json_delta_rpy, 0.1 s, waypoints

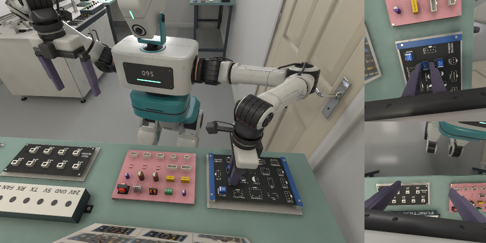R 334 -165 241, 0 0 -100, 0 100 0, 128. L 416 368 59, 0 0 -100, -98 -18 0, 21. Base. Camera 753 302 583, -70 -19 -69, -25 97 -1

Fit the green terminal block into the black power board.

{"right": {"position": {"x": 0.0, "y": -0.2, "z": 0.0}}, "left": {"position": {"x": 27.7, "y": -62.5, "z": 17.7}, "rotation": {"roll": 0.0, "pitch": 0.0, "yaw": -0.5}}, "base": {"forward": -0.2, "left": 0.1, "turn_left": 0.0}}
